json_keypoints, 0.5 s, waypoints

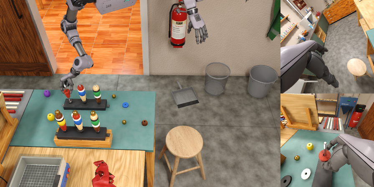R 185 -465 138, 44 -26 -86, -63 -77 -9, 20, tips 14 22 124, 22 69 125, 5 44 63, -12 43 56, -28 40 51. L 418 341 433, 0 0 -100, -100 0 0, 96, tips 15 12 123, 26 -105 124, 5 -106 125, -16 -106 122, -40 -102 103. Base. Camera 1574 -539 1482, -62 27 -73, 44 90 -5
{"right": {"points": [132.1, -433.3, 241.0, 197.5, -449.4, 139.7, 172.3, -480.1, 136.1], "thumb": [14.1, 21.7, 124.0], "index": [22.4, 68.9, 125.3], "middle": [5.0, 44.5, 62.9], "ring": [-11.8, 43.1, 55.7], "little": [-27.7, 39.7, 51.2]}, "left": {"points": [417.8, 340.8, 553.5, 359.8, 340.9, 433.5, 475.8, 340.8, 433.5], "thumb": [15.0, 12.0, 123.1], "index": [25.9, -105.4, 124.4], "middle": [5.0, -106.2, 125.3], "ring": [-16.1, -106.4, 121.7], "little": [-39.7, -102.0, 103.2]}, "base": [0.0, 0.0, 0.000]}

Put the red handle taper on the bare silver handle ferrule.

{"right": {"points": [133.1, -433.9, 200.6, 192.7, -455.1, 97.9, 177.4, -474.3, 95.9], "thumb": [16.7, 35.6, 121.1], "index": [21.4, 55.0, 121.4], "middle": [5.0, 44.6, 62.8], "ring": [-11.6, 43.2, 55.7], "little": [-27.4, 39.8, 51.1]}, "left": {"points": [417.9, 340.8, 553.5, 359.9, 340.8, 433.5, 475.9, 340.7, 433.5]}, "base": [-0.2, 0.0, 0.000]}
